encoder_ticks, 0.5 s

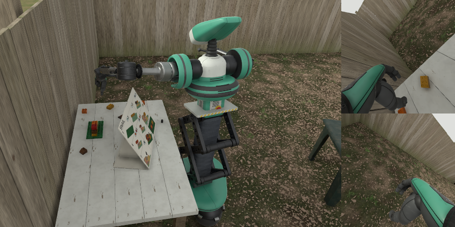R joints 68 50 -59 78 39 -71 58, 649 -368 130, 1 0 -100, 86 -51 1, 53, tips 15 13 124, 23 80 126, 6 81 125, -10 40 66, -21 39 60. L joints 48 106 -63 94 116 -32 -39, 425 586 147, 3 17 -98, -96 26 1, 53, tips 15 -13 124, 24 -81 126, 6 -81 125, -10 -40 66, -21 -39 60. Torso joints 231. Base. Camera -1141 793 1001, 75 -35 -55, -39 -92 5
2820,2617,1378,2941,2494,1240,2711,53,15,13,124,23,80,126,6,81,125,-10,40,66,-21,39,60,2595,3253,1335,3118,3370,1681,1599,53,15,-13,124,24,-81,126,6,-81,125,-10,-40,66,-21,-39,60,231,0,0,2048

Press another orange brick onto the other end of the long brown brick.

2820,2617,1377,2941,2494,1240,2711,53,15,13,124,23,80,125,6,81,125,-10,41,65,-21,39,60,2630,3097,1236,2787,3556,1674,1281,53,15,-13,124,24,-81,126,6,-81,125,-10,-40,66,-21,-39,60,231,0,0,2048
